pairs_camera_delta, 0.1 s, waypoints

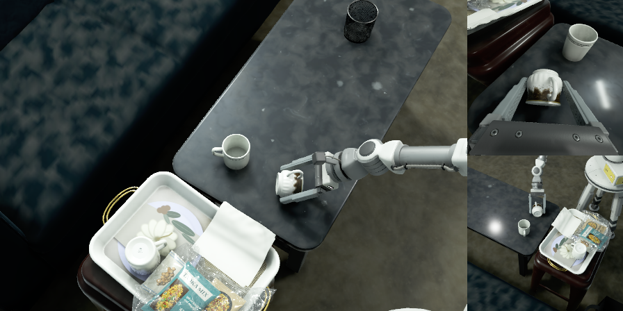R 128 70 1347, -74 27 62, 5 -89 45, 74. Camera 1268, -1 -45 -89

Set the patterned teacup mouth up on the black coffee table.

position x=+0 y=+0 z=+0 rotation rx=-0.2 ry=+0.4 rz=+0.0 grip=-40
